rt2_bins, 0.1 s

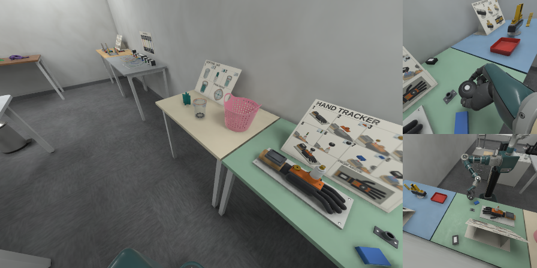R 432 -455 884, 74 7 -67, 9 -100 0, 31, tips 15 15 125, 15 77 125, 6 44 65, -9 41 58, -21 40 52. Base. Camera 123 38 1348, 65 39 -66, 51 -86 0

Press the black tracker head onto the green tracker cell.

0 138 142 136 128 128 133 213 128 128 128 128 128 128 128 129 127 128 128 128 128 128 128 128 128 128
